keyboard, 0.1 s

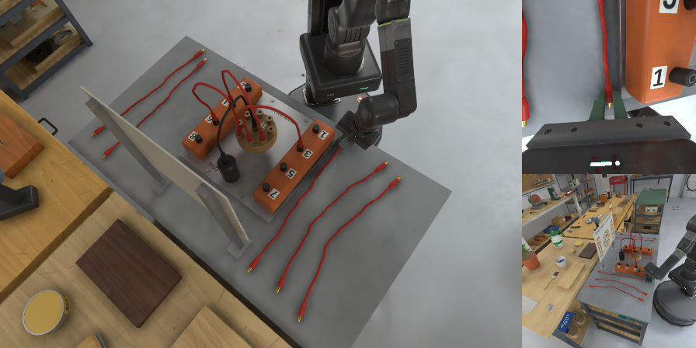R 169 963 547, -22 96 17, -76 -28 59, 13. Base. Camera 981, -9 90 42, 100 10 0

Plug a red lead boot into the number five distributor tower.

> d2 r4 s2 k1 l1 x13
